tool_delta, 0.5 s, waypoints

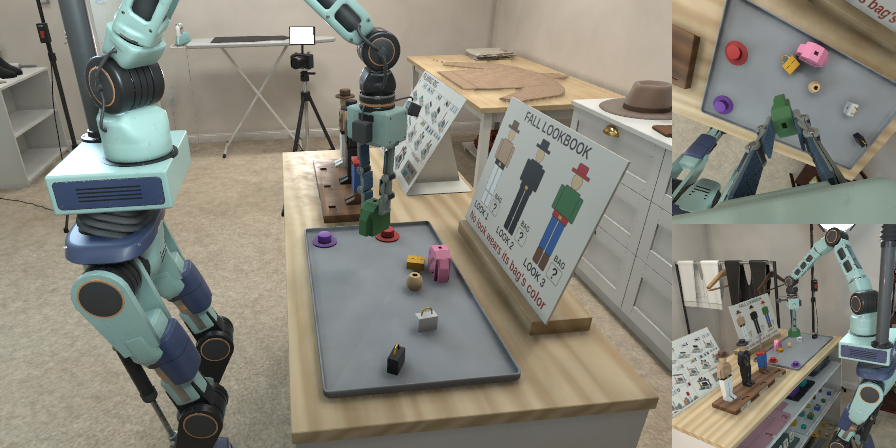R 70 409 911, 0 100 0, 72 0 -69, 31. Base. Camera 586, -1 45 89, 100 2 0

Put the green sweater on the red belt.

R586408429501500462492 B500500500
